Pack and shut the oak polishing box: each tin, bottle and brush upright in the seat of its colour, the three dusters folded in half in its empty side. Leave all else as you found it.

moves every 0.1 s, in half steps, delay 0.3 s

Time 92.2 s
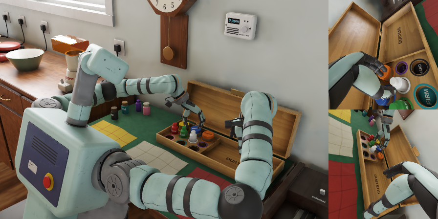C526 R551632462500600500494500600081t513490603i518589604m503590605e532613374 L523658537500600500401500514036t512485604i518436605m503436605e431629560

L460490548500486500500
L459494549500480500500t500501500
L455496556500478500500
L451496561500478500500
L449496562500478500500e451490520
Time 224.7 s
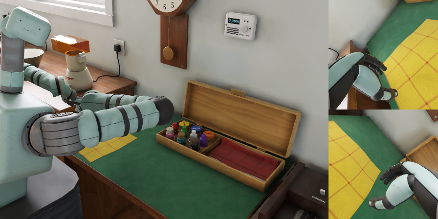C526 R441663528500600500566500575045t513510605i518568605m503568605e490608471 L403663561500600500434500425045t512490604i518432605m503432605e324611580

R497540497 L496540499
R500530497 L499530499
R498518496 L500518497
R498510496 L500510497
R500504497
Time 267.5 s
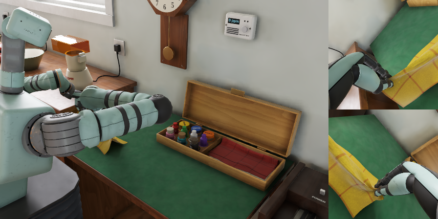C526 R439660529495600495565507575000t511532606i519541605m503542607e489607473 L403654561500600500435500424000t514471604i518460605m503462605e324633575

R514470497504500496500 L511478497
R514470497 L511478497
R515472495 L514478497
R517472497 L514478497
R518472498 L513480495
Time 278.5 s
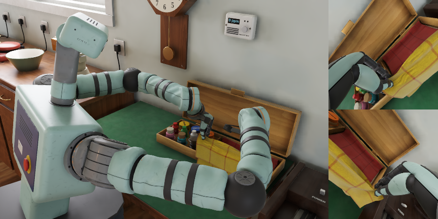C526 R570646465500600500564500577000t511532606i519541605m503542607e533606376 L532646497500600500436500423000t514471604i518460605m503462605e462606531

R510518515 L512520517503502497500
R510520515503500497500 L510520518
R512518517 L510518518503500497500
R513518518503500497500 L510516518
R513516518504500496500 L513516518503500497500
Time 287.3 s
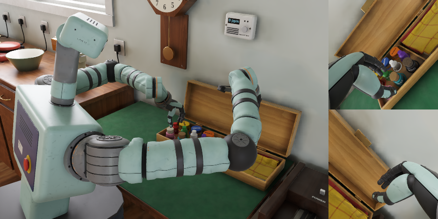C526 R572622505513598516563479575018t513524605i518554605m504554606e537603408 L503646522502600502428503430038t513486605i518435605m503435605e437607559

R486484564503500497500 L435502537499508504500t500504500i500496500m500496500e423508529
R486486564503500497500t500501500 L435502537499508504500t500502500i500498500m500498500
R489488564503500497500 L436502539499508504500t500504500i500496500m500496500
R489488564503500497500 L436500539497508503500i500498500m500498500
R490490565503500497500 L436502536497508503500t500504500i500496500m500496500
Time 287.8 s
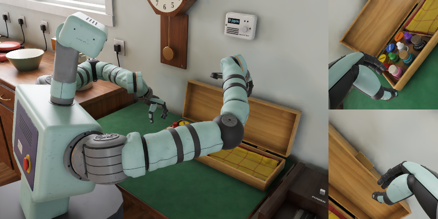C526 R568617523515597518563477575018t513524605i518554605m504554606e533600425 L485648532500600500423500437047t512490605i518431605m503430605e416608569

R493492562504500496500 L437502534499508504500i500498500m500498500
R501498551 L447500530499508504500t500503500i500497500m500497500
R511504538 L460500522499506501500t500503500
R512504522 L473498513499504501500
R509504508 L483498509i500499500
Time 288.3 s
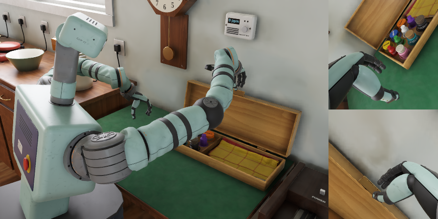C526 R566615541517597520562474574017t513525605i518554605m504554606e523597445 L468649543497600498418496443055t512495605i518427605m503426605e390605572

hold
hold
hold
hold
hold
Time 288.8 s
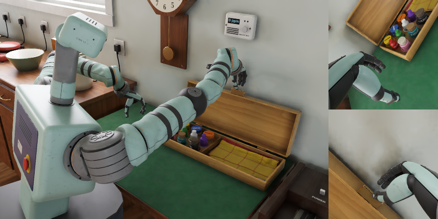C526 R569616547517596520562474574017t513525605i518554605m504554606e513594456 L462649546496600497416495445059t512497605i518425605m503425605e379601571

L501496496
L503496494
hold
hold
hold
R496502493
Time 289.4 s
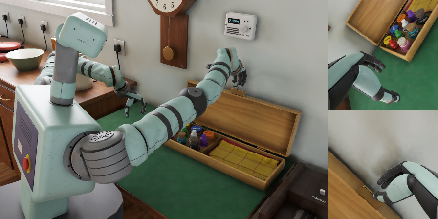C526 R569616547517596520562473574017t513525605i518554605m504554606e513594456 L463649546496600497416495445060t512497605i518425605m503425605e380601571

R494508492
R494514492
R494518492
R494520492
R494518489
R494512492
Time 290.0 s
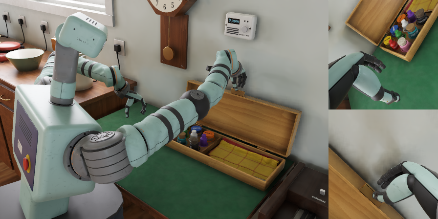C526 R568619546518596520562473574017t513525605i518554605m504554606e515596454 L463649546496600497416495445060t512497605i518425605m503425605e380601571

R494508492
R493502490
R493498487
R491496486503500500500
R487494485
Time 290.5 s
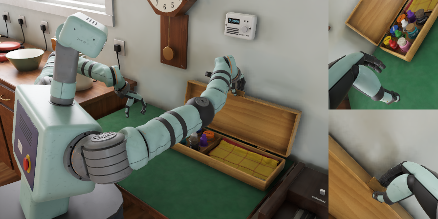C526 R568624545518596520562473574017t513525605i518554605m504554606e518600451 L463649545496600497416495445060t512497605i518425605m503425605e380601571

R487492482501500499500i500499500
R485492481501500499500m499498499e515500478
R485494481501500499500i500497499
R487494482501500499500m499497499
R491494489i500497499m500497499
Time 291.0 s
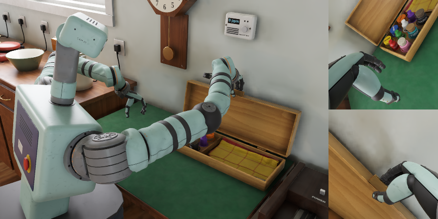C526 R566623543518596521562472573018t513525605i518556606m504556606e522601446 L463649546496600497416495445060t512497605i518425605m503425605e380601571

hold
Rm501497499
R497496494i500497500
hold
hold
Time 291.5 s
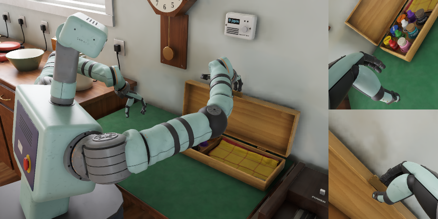C526 R563623540519596522562471573017t513525605i518554605m503554606e525601441 L463649546496600497416495445060t512497605i518425605m503425605e380601571

R494496492503500500500i500498499
R491496489504500498500i500498499
R487494482503500497500
R481494476503500497500i500498499m500498499
R478496474504500496500
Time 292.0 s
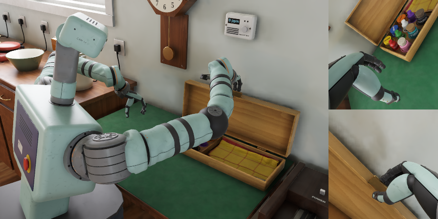C526 R563623540519595523561470573016t513525605i518553605m504554605e526602441 L463649546496600497416495445060t512497605i518425605m503425605e380601571

R477496472506500497500
R477498470506500497500
R477500470505500494500i500499500
R477502470505500494500
R475502471507500496500
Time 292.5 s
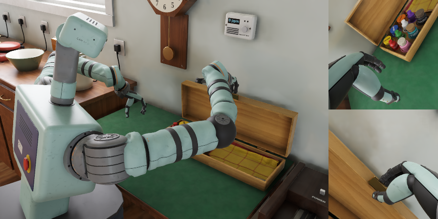C526 R558622534523594527560465571016t513525605i518553605m504553605e530604433 L463649546496600497416495445060t512497605i518425605m503425605e379601571

R478504471508500494500i500499500
R479506472507500493500m499499499
R478506474507498493500
R478506474508500494500e506512473
R478508474508500494500m500499500
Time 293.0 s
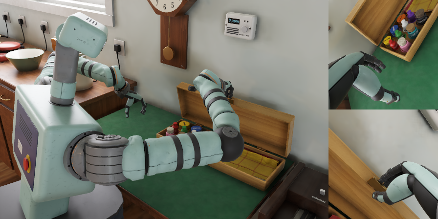C526 R552624527528590533558456569016t513525605i518553605m504553605e533608424 L463649545496600497416495445060t512497605i518425605m503425605e380601571

R480510475508500494500
R480510475510500493500i499500500m501500501
R480512475508500491500
R482512478508500491500
R485510481508500494500
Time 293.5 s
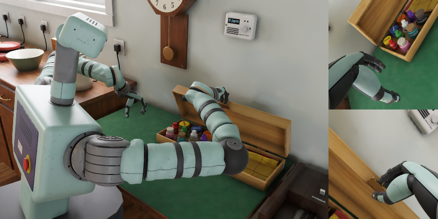C526 R547627521534585540555448565015t513525605i518553605m503553605e535613416 L463649545496600497416495445060t512497605i518425605m503425605e380601571

R488508486507500496500i501501500
R491504489504500496500m500501500
hold
R497498497
R499498499
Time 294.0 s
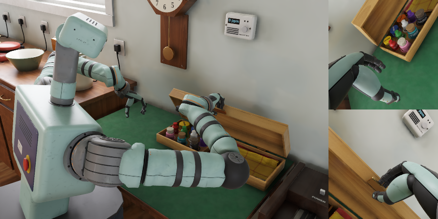C526 R543630516539580546551439561016t513525605i517554605m504553605e535619410 L463649545496600497416495445060t512497605i518425605m503425605e380601571

hold
hold
hold
R500496497
R501496496
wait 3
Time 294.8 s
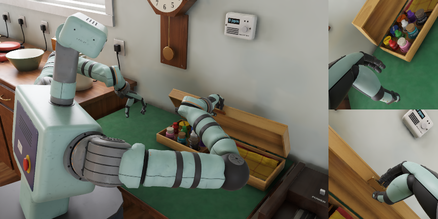C526 R543630516539579547551439561017t513525605i518554605m504554605e535620410 L463649545496600497416495445060t512497605i518425605m503425605e380601571

R500496500t500498500i500501500m500501500
R503492503t500497500i500502500m500502500
R503492503t500496500i500504500m500504500
R503492503t500498500i500502500m500502500
R503492503t500495500i500505500m500505500
R503492503499500501500t500498500i500502500m500502500
